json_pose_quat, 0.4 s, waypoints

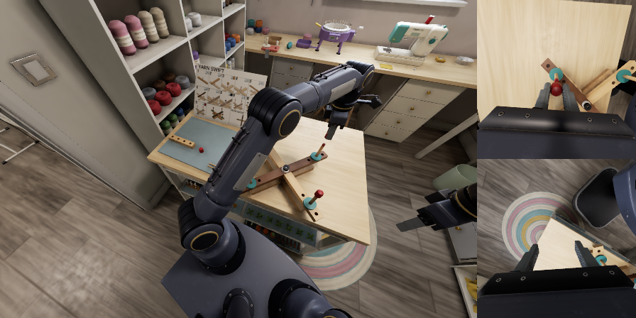R 406 -262 232, 0 0 -100, -77 64 0, 70. L 607 31 227, 3 -13 -99, -98 -22 0, 23. Base. Head 37 54. Camera 31 44 674, 47 36 -81, 61 -80 0
{"right": {"position": [0.406, -0.262, 0.232], "rotation": [0.000, -0.424, 0.906, -0.001], "gripper": 0.070}, "left": {"position": [0.607, 0.031, 0.227], "rotation": [0.044, 0.778, -0.624, 0.052], "gripper": 0.023}, "base": [0.000, 0.000, 0.000], "head": [0.651, 0.936]}

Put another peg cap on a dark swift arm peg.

{"right": {"rotation": [0.000, -0.424, 0.906, -0.002]}, "left": {"position": [0.607, 0.028, 0.192], "gripper": 0.000}}
